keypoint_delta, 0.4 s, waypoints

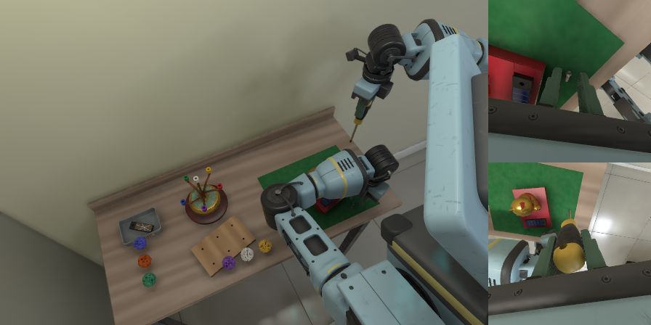R 288 683 592, 0 100 -2, 69 1 73, 33. L 307 955 442, -8 99 -7, 70 1 -71, 24. Base. Camera 1769, -6 84 53, 100 7 0

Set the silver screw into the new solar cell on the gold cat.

R500500500513501512488501487 L501518501498500500499500502 B500500500
